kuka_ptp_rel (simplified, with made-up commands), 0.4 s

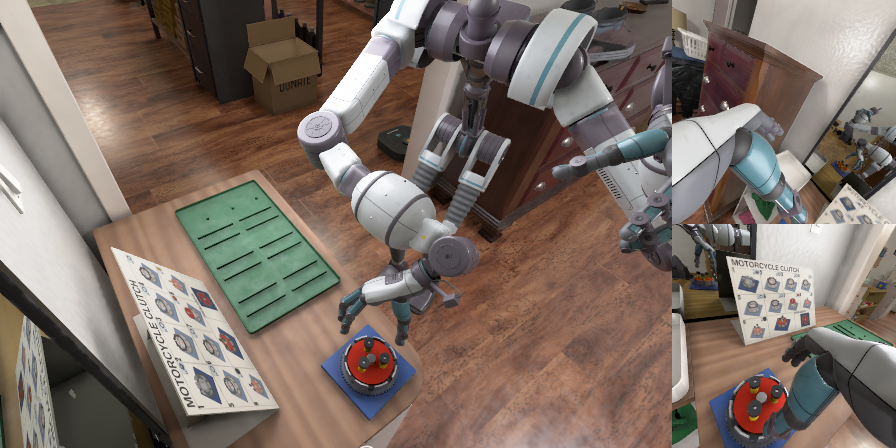R joints 94 -1 -87 81 30 -111 145, 751 199 123, 32 12 -94, 44 -90 3, 105, tips 22 -3 153, 33 121 155, 9 123 154. L joints 47 56 24 138 52 -91 94, 598 408 557, 67 -50 -54, -64 -76 -9, 119, tips 21 14 152, 30 -130 154, 6 -130 154. Torso joints 449. Base. Camera 1135 363 899, -54 -41 -73, -64 76 5

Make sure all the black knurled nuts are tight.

R: PTP_REL {A1 0.34, A2 1.19, A3 -0.59, A4 1.50, A5 -0.44, A6 2.33, A7 -2.60}
R: GRIP(72.5)
R: SET_thumb({thumb_x -0.3, thumb_y 14.2, thumb_z 0.1})
R: SET_index({index_x -0.2, index_y -14.1, index_z 0.1})
R: SET_middle({middle_x -0.1, middle_y -13.9, middle_z 0.0})
